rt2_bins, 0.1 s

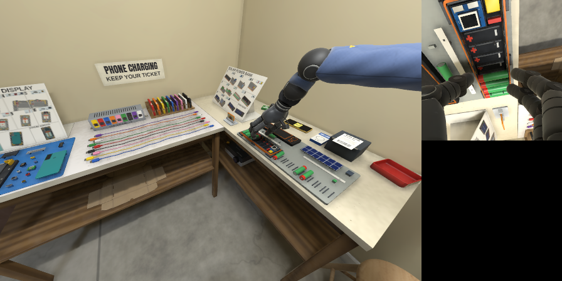R 793 25 67, 23 29 -93, -61 79 10, 59, tips 0 -42 177, 15 41 178, -15 38 178. Camera 138 31 474, 74 31 -60, 38 -92 0

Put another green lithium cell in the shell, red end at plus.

0 114 111 128 127 128 130 137 128 129 128 128 128 128 128 128 128
